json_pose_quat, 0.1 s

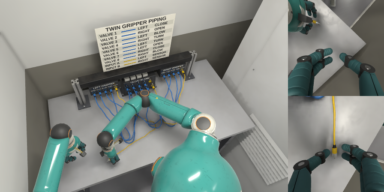R 416 59 39, -1 -1 -100, -97 26 0, 26, tips 0 -22 146, 12 21 147, -12 21 147. L 504 175 202, 1 0 -100, 0 100 0, 15, tips 0 17 146, 12 -16 146, -12 -15 147. Base. Camera 86 278 1128, 31 -49 -82, -83 -56 2
{"right": {"position": [0.416, 0.059, 0.039], "rotation": [0.006, 0.608, -0.794, 0.003], "gripper": 0.026, "thumb": [0.000, -0.022, 0.146], "index": [0.012, 0.021, 0.147], "middle": [-0.012, 0.021, 0.147]}, "left": {"position": [0.504, 0.175, 0.202], "rotation": [0.004, -0.002, 1.000, 0.002], "gripper": 0.015, "thumb": [0.000, 0.017, 0.146], "index": [0.012, -0.016, 0.146], "middle": [-0.012, -0.015, 0.147]}, "base": [0.000, 0.000, 0.000]}

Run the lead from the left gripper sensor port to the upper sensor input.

{"right": {"position": [0.419, 0.060, 0.036], "rotation": [0.006, 0.604, -0.797, 0.003], "gripper": 0.025, "thumb": [0.000, -0.021, 0.146], "index": [0.012, 0.020, 0.147], "middle": [-0.012, 0.020, 0.147]}, "left": {"index": [0.012, -0.017, 0.147]}}
